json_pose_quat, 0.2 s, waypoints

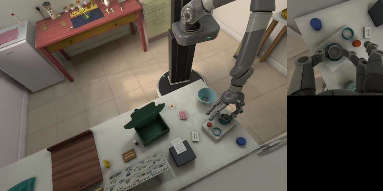R 679 33 83, 49 -23 -84, -26 -96 11, 37, tips 0 -31 176, 30 94 176, 0 29 177, -30 95 177. Base. Camera 974 -385 951, -54 -4 -84, 15 98 -15
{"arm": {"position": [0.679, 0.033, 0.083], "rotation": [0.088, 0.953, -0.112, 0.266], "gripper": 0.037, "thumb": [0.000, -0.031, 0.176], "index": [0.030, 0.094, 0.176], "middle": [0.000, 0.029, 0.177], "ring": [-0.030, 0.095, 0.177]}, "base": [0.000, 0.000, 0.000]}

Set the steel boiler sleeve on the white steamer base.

{"arm": {"position": [0.680, 0.034, 0.078], "gripper": 0.022, "thumb": [0.000, -0.018, 0.172], "middle": [0.000, 0.010, 0.172]}}
